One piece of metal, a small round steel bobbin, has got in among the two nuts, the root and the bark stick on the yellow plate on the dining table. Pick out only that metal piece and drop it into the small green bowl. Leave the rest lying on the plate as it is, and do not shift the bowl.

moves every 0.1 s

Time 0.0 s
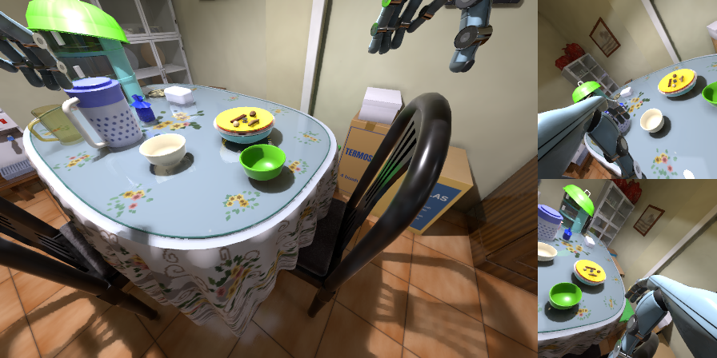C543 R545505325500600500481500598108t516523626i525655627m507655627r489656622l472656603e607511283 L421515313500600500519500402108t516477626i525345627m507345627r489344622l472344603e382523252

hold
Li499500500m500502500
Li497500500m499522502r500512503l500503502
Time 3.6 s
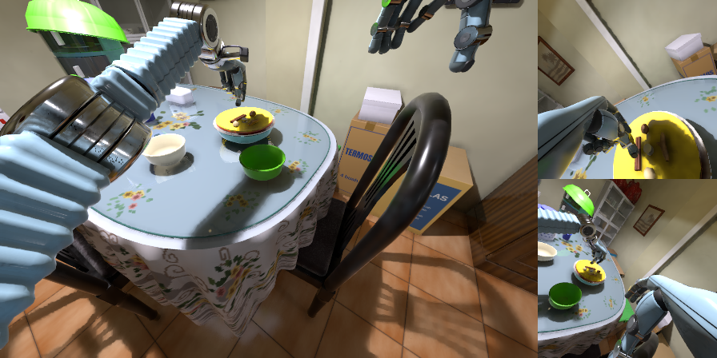C543 R545505325500600500481500598108t516523626i525655627m507655627r489656622l472656603e607511283 L475548407500600499481499402009t517436627i516389627m507431581r491437571l479440563e449522301

L503505504t499498500i500499500m500500501r500500501l501500500
L501502502r500500501
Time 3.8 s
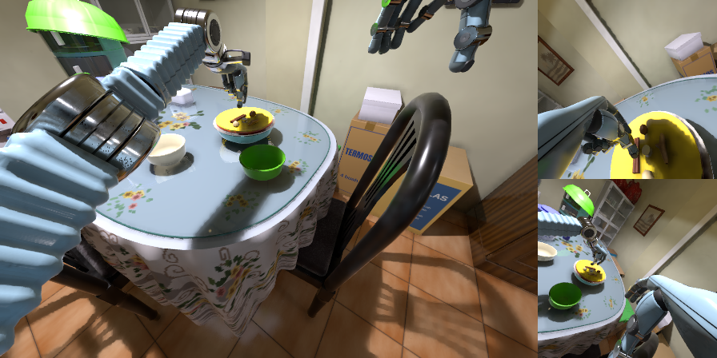C543 R545505325500600500481500598108t516523626i525655627m507655627r489656622l472656603e607511283 L476549408500600499480499402009t517436627i516390627m507431581r491437570l479440561e451522301

Lm500500501
hold
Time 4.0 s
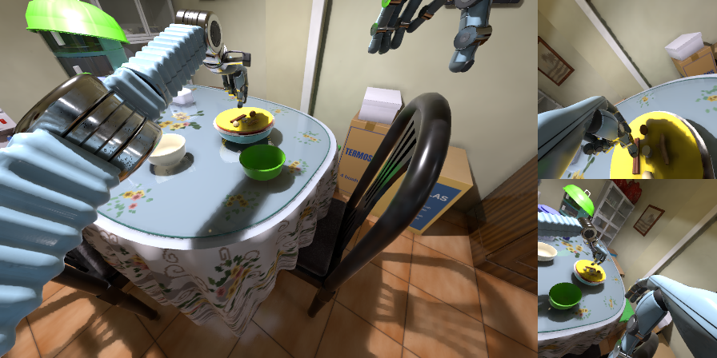C543 R545505325500600500481500598108t516523626i525655627m507655627r489656622l472656603e607511283 L476549408500600500480500402009t517434627i516388627m506431581r491437571l479440563e451522301

hold
L500501500
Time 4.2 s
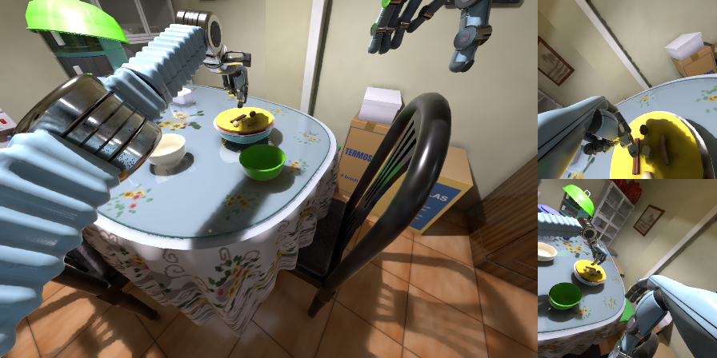C543 R545505325500600500481500598108t516523626i525655627m507655627r489656622l472656603e607511283 L476549408500600500480500402009t517434627i516388627m507431581r491437571l479440563e451522301

L501507500
L502515500
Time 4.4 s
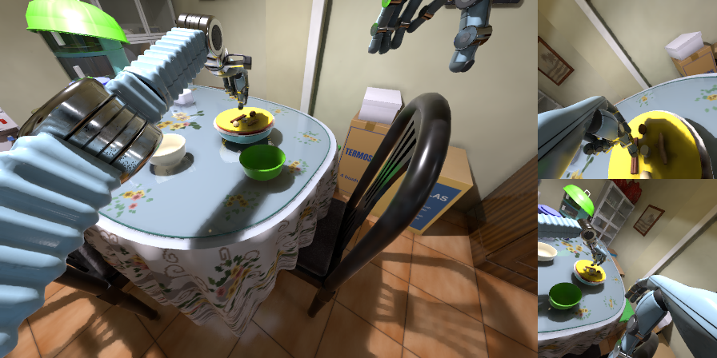C543 R545505325500600500481500598108t516523626i525655627m507655627r489656622l472656603e607511283 L476552408500600500480500402009t517434627i516388627m507431581r491437571l479440563e451523301

L501521500
L500522500
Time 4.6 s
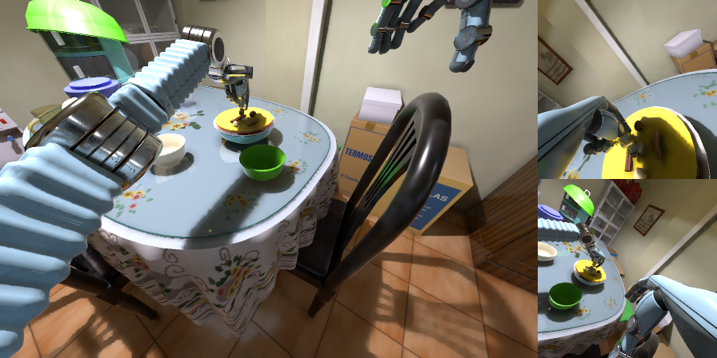C543 R545505325500600500481500598108t516523626i525655627m507655627r489656622l472656603e607511283 L477557408500600500480500402009t517434627i516388627m507431581r491437571l479440563e449527301

L500520499t500500499
L500517499
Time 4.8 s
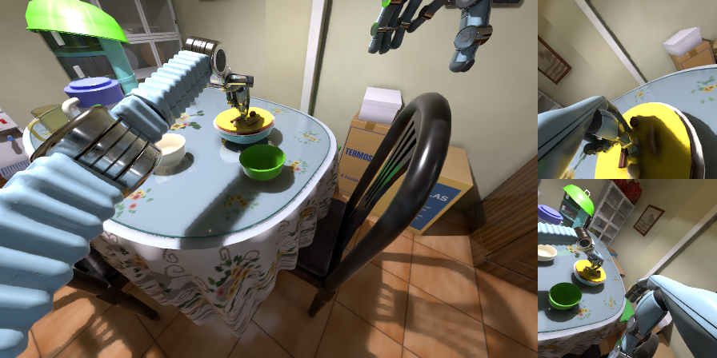C543 R545505325500600500481500598108t516523626i525655627m507655627r489656622l472656603e607511283 L477561408500600500480500402009t517435627i516388627m507430581r491437571l479440563e448530301

L500511500
L499506500
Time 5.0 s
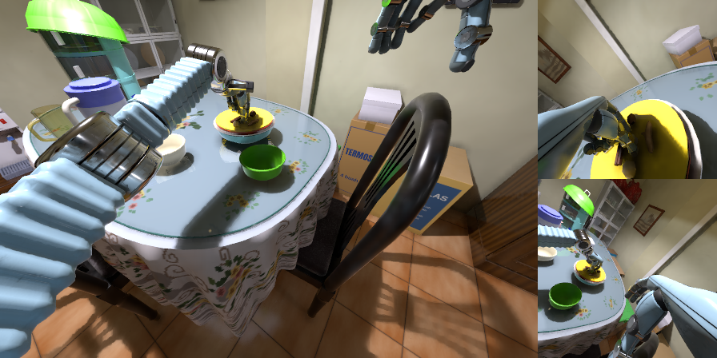C543 R545505325500600500481500598108t516523626i525655627m507655627r489656622l472656603e607511283 L477563408500600500480500402008t517433626i516388627m507430581r491437571l479440563e447532301

hold
hold
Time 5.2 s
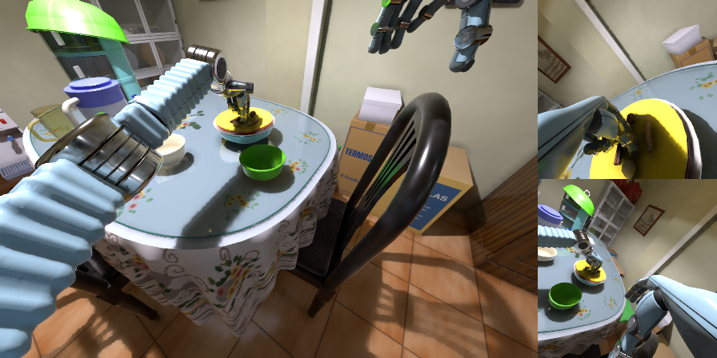C543 R545505325500600500481500598108t516523626i525655627m507655627r489656622l472656603e607511283 L477563408500600500480500402008t517433626i516388627m507430581r491437571l479440563e447532301

L500500499t499498501i500505500
Lt500495500
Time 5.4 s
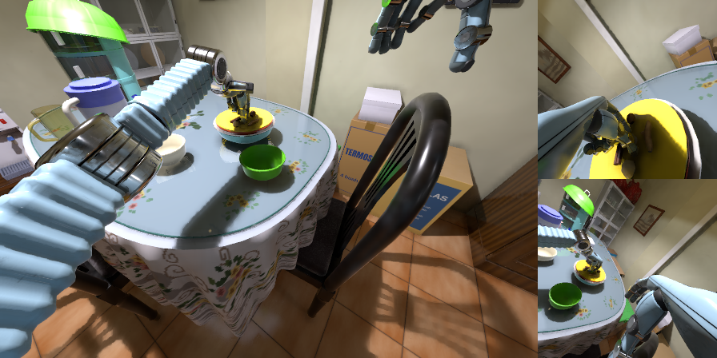C543 R545505325500600500481500598108t516523626i525655627m507655627r489656622l472656603e607511283 L477563408500600500480500402006t517433627i516390627m507431581r491437571l479440563e447532301

Lt500496500i500505500
Lt499495499i500505500
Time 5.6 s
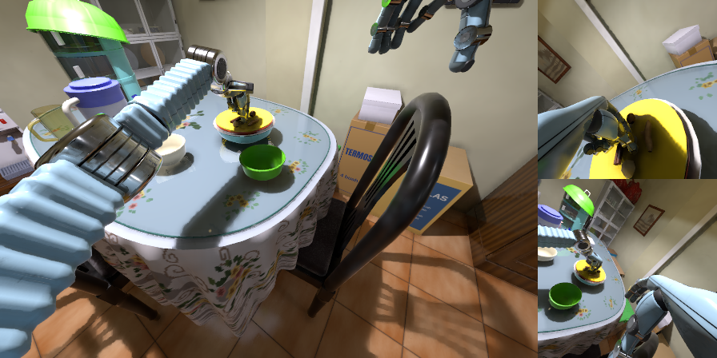C543 R545505325500600500481500598108t516523626i525655627m507655627r489656622l472656603e607511283 L477563408500600500480500402003t518430627i516392627m507431582r491437571l479440563e447532301

Lt499496499i500505500m499500500
Li500505500
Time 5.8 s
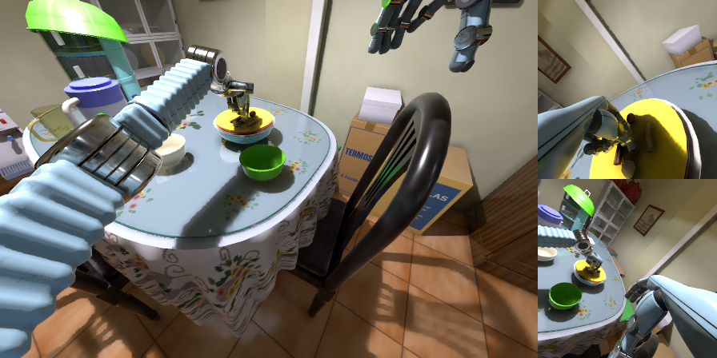C543 R545505325500600500481500598108t516523626i525655627m507655627r489656622l472656603e607511283 L477563408500600500480500402000t517429626i516394627m506431581r491437571l479440563e447532301

Lt500498501i500501500
Lt499500500i500503499m500500499r500500499l501500499
